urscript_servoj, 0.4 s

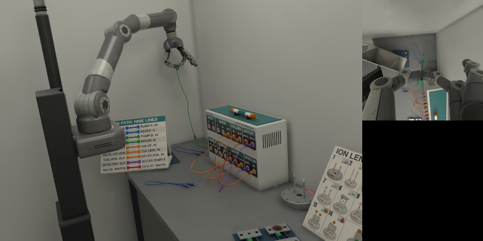R joints -47 38 -24 51 -16 103 4, 624 406 512, 11 9 -99, 99 -14 10, 0, tips 0 -15 157, 30 103 173, 0 7 160, -30 103 172. Torso joints 960. Base. Camera -117 -1414 689, 36 90 -25, 91 -39 -11
servoj([-0.8155, 0.6714, -0.4110, 0.8823, -0.2868, 1.7978, 0.0774])
rq_move(255)
set_thumb([0.000, -0.015, 0.157])
set_index([0.030, 0.103, 0.173])
set_middle([0.000, 0.007, 0.160])
set_ring([-0.030, 0.103, 0.172])
set_torso([0.960])
set_base([0.000, 0.000, 0.0000])

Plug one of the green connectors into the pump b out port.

set_thumb([0.000, -0.012, 0.156])
set_middle([0.000, 0.002, 0.157])
set_ring([-0.030, 0.103, 0.173])
set_base([0.000, 0.000, 0.0001])
